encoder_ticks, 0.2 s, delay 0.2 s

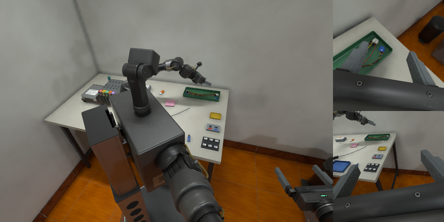R joints 35 113 -54 116 17 50 -93, 408 -427 354, 48 86 -19, 88 -47 7, 110. L joints 69 59 -60 106 -51 -32 -75, 673 359 200, 81 -15 -57, -18 -98 1, 70. Torso joints 674. Base. Camera -90 -507 910, 32 68 -66, 88 -47 -6
2445,3328,1431,3368,2238,2613,992,110,2827,2716,1370,3250,1463,1681,1198,70,674,0,0,2048

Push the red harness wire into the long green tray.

done
